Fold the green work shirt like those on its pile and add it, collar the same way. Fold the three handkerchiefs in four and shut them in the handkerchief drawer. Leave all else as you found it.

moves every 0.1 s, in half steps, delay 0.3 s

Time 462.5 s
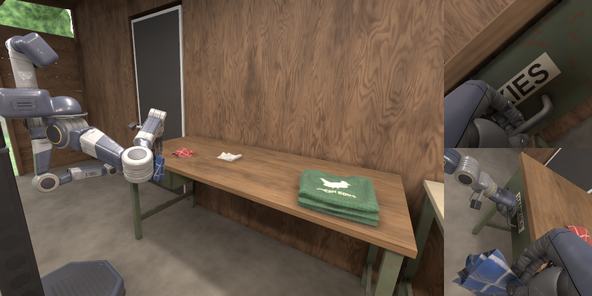C515 R416581500500600500455500589000t516541622i521556625m504557624r488553622l473555609e435558406 L374644578533584543447554435000t516457622i521443625m504444625r487441621l473444609e291611481

L477494475
L475494471496498498500
L471494467496498500500t503471484i499521490l500504499
L467494463496498500500
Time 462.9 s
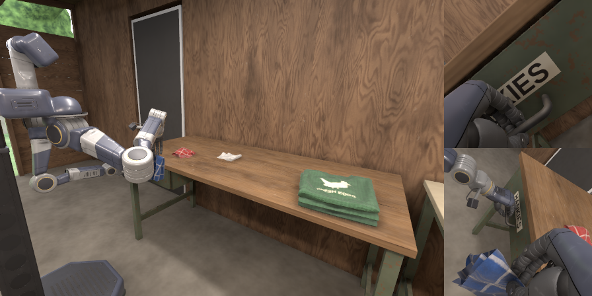C515 R416581500500600500455500589000t516541622i521556625m504557624r488553622l473555609e435558406 L371644575532585542447553434000t516457622i521443625m504444625r487441622l473444609e289610477

L462494459494498500500
L458496454494498500500
L454496452494498500500
L454496450494498500500e468480455
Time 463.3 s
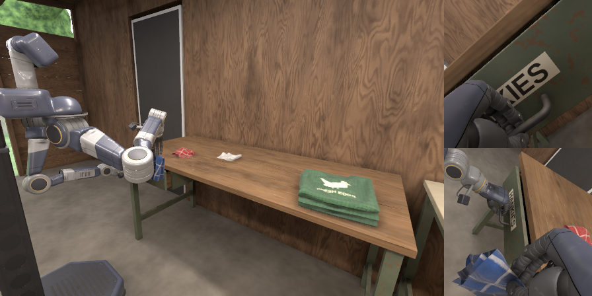C515 R416581500500600500455500589000t516541622i521556625m504557624r488553622l473555609e435558406 L367644569531586541446551433000t515457622i518443625m504444625r487441622l472444609e286608469

L454496452494498500500e464478459
L454496452494496502500e461476461
L454496452494496502500t502472485i502522490l501504499e466472459
L454496452e470468457
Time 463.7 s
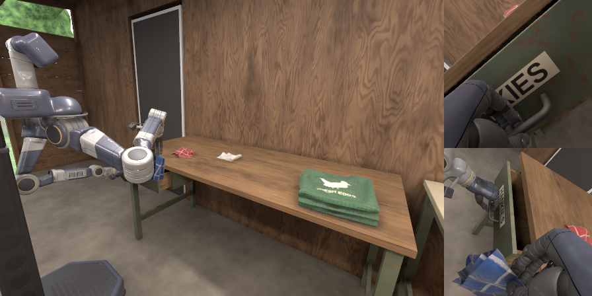C515 R416581500500600500455500589000t516541622i521556625m504557624r488553622l473555609e435558406 L360644559530587538444549432000t516457622i517443625m504444625r487441621l472444609e280604460

L454496452494498500500e470464457
L454496452494498500500i498521490l499505499
L456496454494498500500
L458496458494498502500
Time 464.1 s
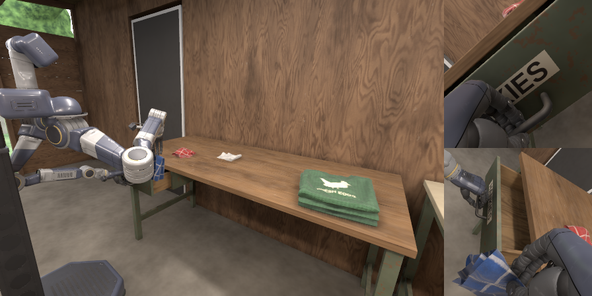C515 R416581500500600500455500589000t516541622i521556625m504557624r488553622l473555610e435558407 L352644549528589536444546431000t517457622i522443625m504444625r487441621l473444609e273598452

L461496461t499472484i497520490l498503499
L463496465496496500500
L465496469494496500500
L467496473t499473485i504522490r502507497l499504499
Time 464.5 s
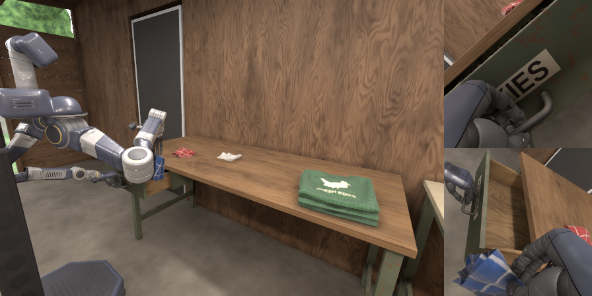C515 R416581500500600500455500589000t516541622i521556625m504557624r488553622l473555610e435558406 L345643540526591534443542430000t518457623i523443625m504444625r487442621l474444609e267591445

L469496477t504468481i504520491r501505498l500503500
L471496479496498500500
L475496485
hold
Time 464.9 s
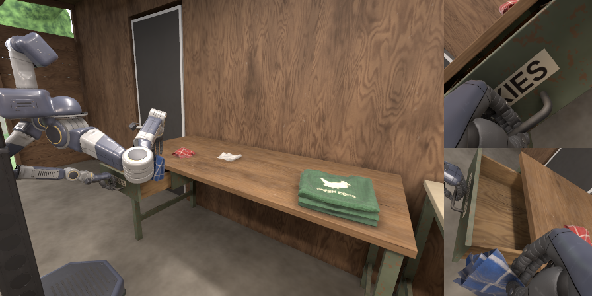C515 R416581500500600500455500589000t516541622i521556625m504557624r488553622l473555609e435558407 L340644534525591532442541429000t517457622i517443625m504444625r488442621l473444609e264585441

hold
hold
hold
L482494491t502471483i503519492m501508496r501505498l499502499
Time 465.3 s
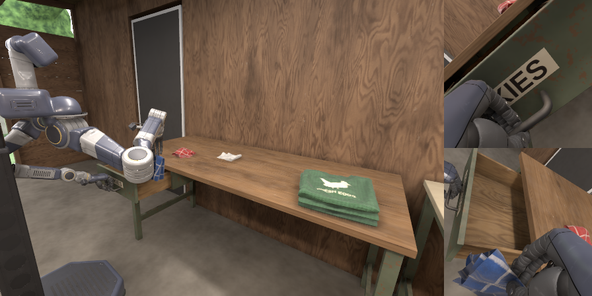C515 R416581500500600500455500589000t516541622i521556625m504557624r488553622l473555609e435558407 L338644531524592532441539429000t518456622i516443625m504444625r487441621l474444610e263583440

L477494485t501475486i503516493m501507496r501504499
L475494483496496498500t501478489i504515494m500506497
L475494483t500480491i503514495r500504499
L475494481t500482492i501514495m500506497l498502500
L477496481t499484492i500513495
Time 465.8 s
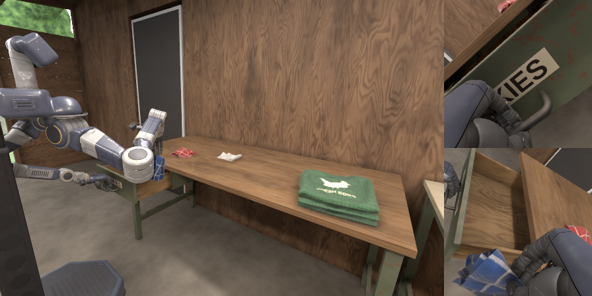C515 R416581500500600500455500589000t516541622i521556625m504557624r488553622l473555609e435558407 L336644529523592531442538429000t519456622i520442625m504443625r488440622l475443609e262581439

hold
L486496493t498485493m500506497
Lt498486493
Li499513495m500505497
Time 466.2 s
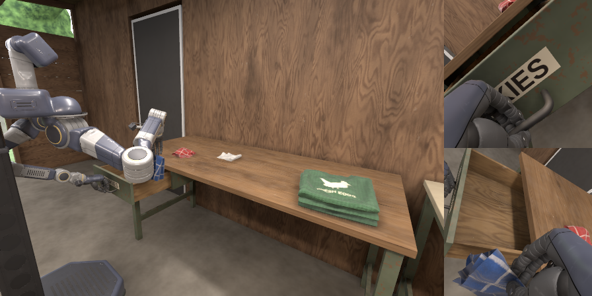C515 R416581500500600500455500589000t516541622i521556625m504557624r488553622l473555609e435558407 L334644527523592531442539428000t519456622i521441626m504443625r487440622l475443609e260578437

hold
L486496493496498498500i500512495
L480496487496498500500t498486494
L477496483
L477496481
L477496481
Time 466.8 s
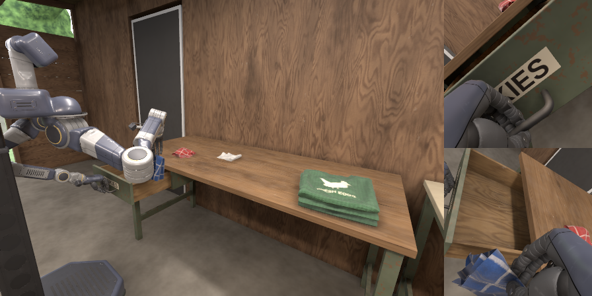C515 R416581500500600500455500589000t516541622i521556625m504557624r488553622l473555609e435558407 L333644526523593530442537428000t519456622i521441625m504442625r487440622l475443610e260577437

L477496481
L481496485496498500500
hold
hold
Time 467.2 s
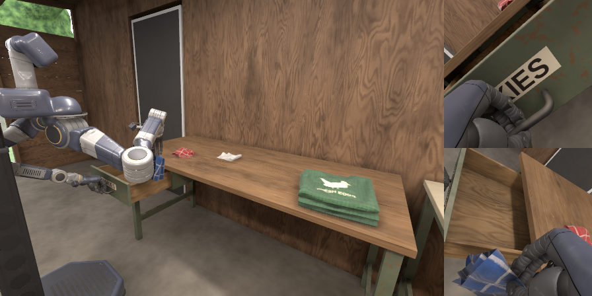C515 R416581500500600500455500589000t516541622i521556625m504557624r488553622l473555610e435558407 L331644522523593530442537428000t519456623i521441625m504442625r487440622l475443610e258573435

L488496496
L484496491m501506497r501505498l496503500
L481496485
L477496481
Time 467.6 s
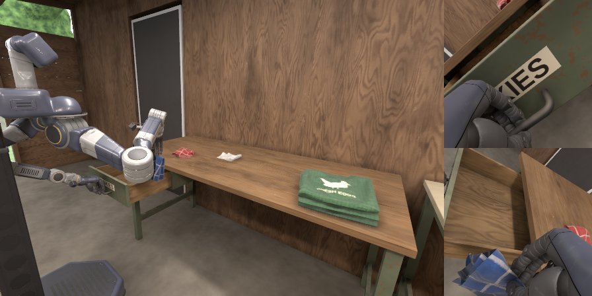C515 R416581500500600500455500589000t516541622i521556625m504557624r488553622l473555610e435558407 L330644522522593529441536427000t519456623i521441625m504442625r487440622l475443610e258572435

L477496481
L477496481496498500500
L479496483
L482496487
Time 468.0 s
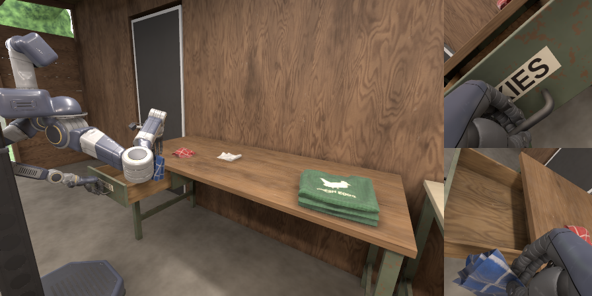C515 R416581500500600500455500589000t516541622i521556625m504557624r488553622l473555610e435558407 L328644519522593529441536427000t519456623i522441625m505442625r488440622l475443610e257569434

hold
hold
hold
Lt499493497i499507498m500503499r500503499l498501500
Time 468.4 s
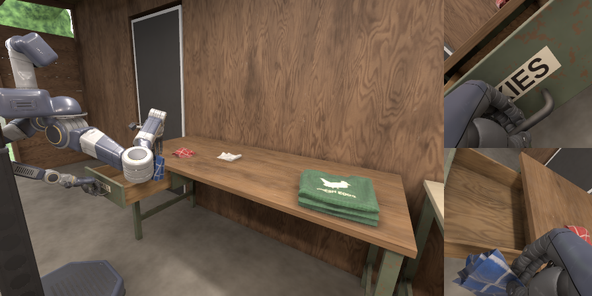C515 R416581500500600500455500589000t516541622i521556625m504557624r488553622l473555610e435558407 L327643517521594528441535427000t519456623i522441625m505442625r488440622l475443610e256567433

Lt501500500i500501500m500501500r500501500l500500501
Lt500502500i500499500m500499500r500498500l500498500
Lt500503500i500498499m500498499r500498499l499498500
Li500500499l499498500
Ll499498500
Lt499508501i500497500m500497499r500497499l497489500
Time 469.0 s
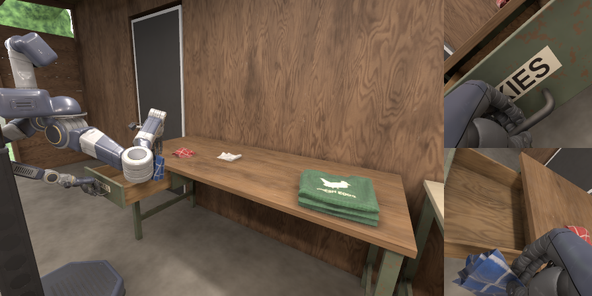C515 R416581500500600500455500589000t516541622i521556625m504557624r488553622l473555610e435558407 L326643517521594527442535427005t520458623i522437626m505439627r488437623l477441610e256566433

Lt497509501i499497499m500497498l497491499
Lt497509501i499497499l497495499
L496498500t497505501m499499499r500500499l498501499
Lr500501500
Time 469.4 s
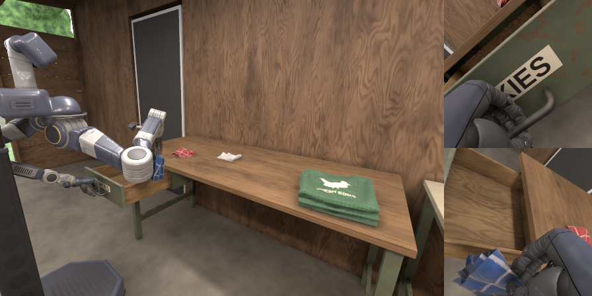C515 R416581500500600500455500589000t516541622i521556625m504557624r488553622l473555610e435558407 L325643517521594527442534426017t518465624i522433626m504435626r487433622l475431610e255566433

Lt499502500i500501500
Lm500501500
Li500503501m500502500r500501500
hold
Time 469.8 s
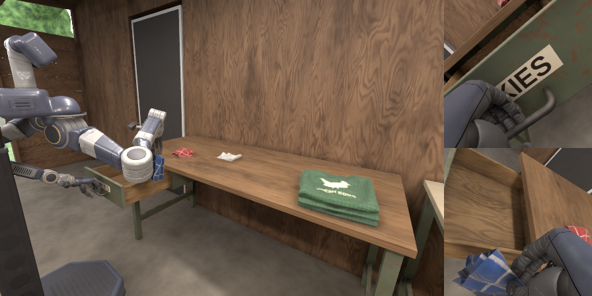C515 R416581500500600500455500589000t516541622i521556625m504557624r488553622l473555609e435558407 L325643517522594527442535426023t515471624i521433625m504433625r487433622l473432609e255566433

Li500502500r500501500
hold
Li500502499m501502500r500501500e494502504
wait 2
Lr500501499
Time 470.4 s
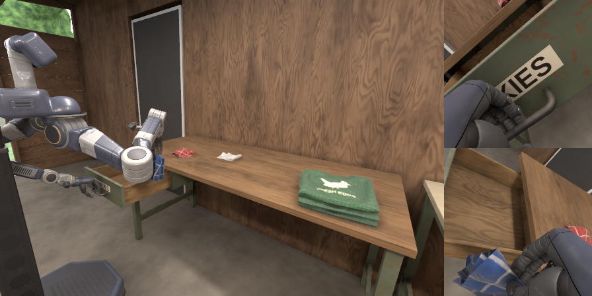C515 R416581500500600500455500589000t516541622i521556625m504557624r488553622l473555609e435558407 L325643517522594527442535426023t515471624i521434626m504434625r487434622l473432609e255566433

Le492502504
hold
Lr500501500
Li500502499
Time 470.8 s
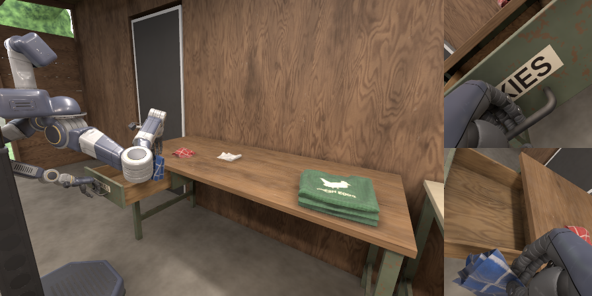C515 R416581500500600500455500589000t516541622i521556625m504557624r488553622l473555610e435558407 L325643517522594527442535426022t515471624i521434625m504435625r487434621l473432609e254566433

Le492502506
Li500503500m499502499
hold
Le488502510
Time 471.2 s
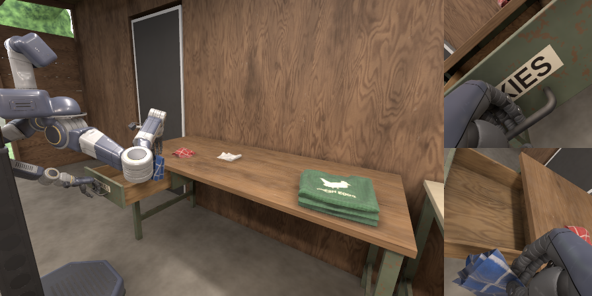C515 R416581500500600500455500589000t516541622i521556625m504557624r488553622l473555610e435558407 L325643517522594527442535426022t515471624i521434625m504435625r487434621l473432609e253567434

hold
Lr501501500e481504513
hold
Le469508523
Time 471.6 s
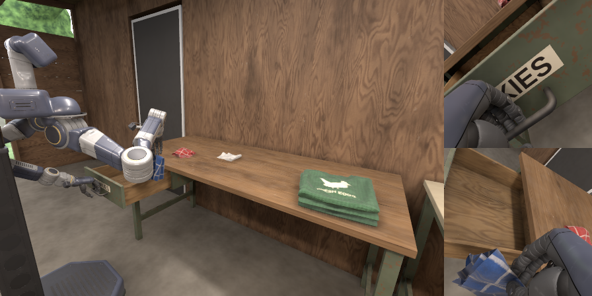C515 R416581500500600500455500589000t516541622i521556625m504557624r488553622l473555609e435558407 L325643517522594527442535426022t515471624i521435626m503435625r487434621l473432609e251567435

Lr500501500e455512536
Li500502499m501501499e450514546
Le448516554
Lm501501500e446518564
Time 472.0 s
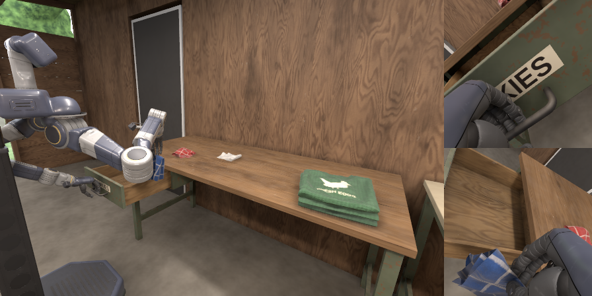C515 R416581500500600500455500589000t516541622i521556625m504557624r488553622l473555609e435558407 L325643517522594527442535426022t515471624i521435626m503435625r488434622l473432609e245569440

Le447518570
Lr499501500e453518574
Le459520579
Le465520581
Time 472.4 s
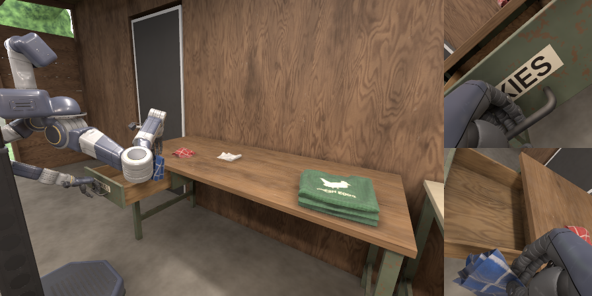C515 R416581500500600500455500589000t516541622i521556625m504557624r488553622l473555609e435558407 L325643517522594527442535426022t515471624i521435625m504435625r488434622l473432609e234573454

Lr500501499e471518583
L496492496e480506559
L494480494i500503499m499502499e487492524
L490472494m499502499
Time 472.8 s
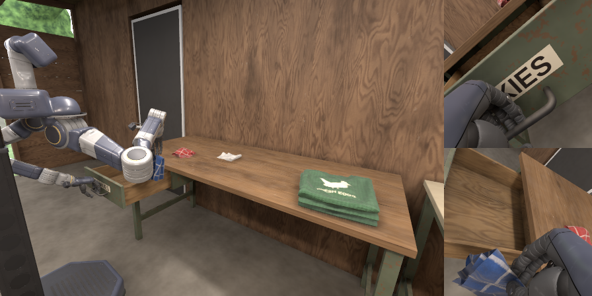C515 R416581500500600500455500589000t516541622i521556625m504557624r488553622l473555609e435558407 L325643517522594527442535426022t515471624i521435625m505435625r487434622l473432609e226577471

L484472493
L484474497i500502500
L486476501i500499500m500499500
L490484502i500498501
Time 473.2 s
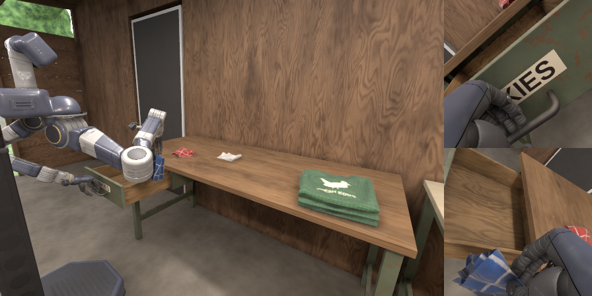C515 R416581500500600500455500589000t516541622i521556625m504557624r488553622l473555610e435558407 L324639516521594527442534426020t515471624i521437625m504436625r487435621l473432609e223574474

hold
hold
hold
hold
